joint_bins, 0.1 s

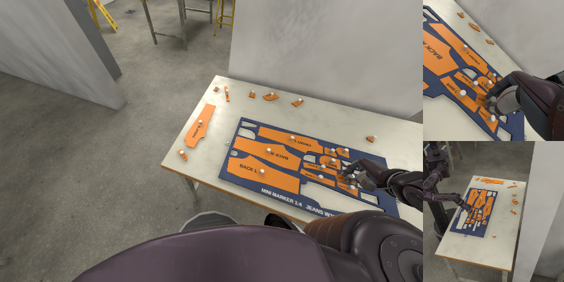R joints 89 135 -111 133 51 -43 41, 211 -460 884, 0 1 -100, 89 -46 0, 5, tips 12 30 105, 20 45 105, 6 50 105, -8 35 52, -17 32 47. Torso joints 637. Base. Camera 117 -13 1344, 53 -7 -85, -14 -99 0

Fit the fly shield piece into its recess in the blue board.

129 132 126 115 129 131 128 0 128 128 128 128 128 128 128 128 128 128 128 128 128 128 128 127 128 128 128
